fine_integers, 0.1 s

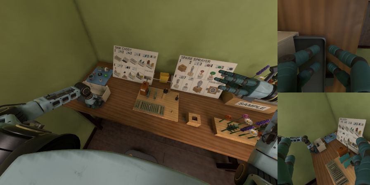R 478 -248 421, 31 95 -7, 86 -31 -41, 112, tips 19 -66 131, 19 66 131, -19 66 131, -19 -66 131. L 395 447 34, 6 1 -100, -100 2 -6, 13, tips 19 14 131, 19 -15 131, -19 -14 131, -19 15 131. Base. Camera 125 19 696, 58 15 -80, 25 -97 0
47812,-24788,42062,-16156,-7080,-10975,11170,1857,-6585,13115,1857,6570,13121,-1857,6569,13121,-1857,-6570,13121,39499,44721,3417,-21592,22081,-514,1291,1858,1445,13111,1857,-1466,13080,-1857,-1423,13095,-1857,1470,13105,0,0,0

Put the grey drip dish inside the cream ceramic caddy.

47796,-24776,42071,-16150,-7085,-10986,11170,1857,-6583,13116,1857,6567,13123,-1857,6567,13123,-1857,-6567,13123,38729,45830,4063,-20108,23428,-443,587,1858,991,13006,1857,-852,12923,-1857,-807,12936,-1857,797,12946,-6,3,3
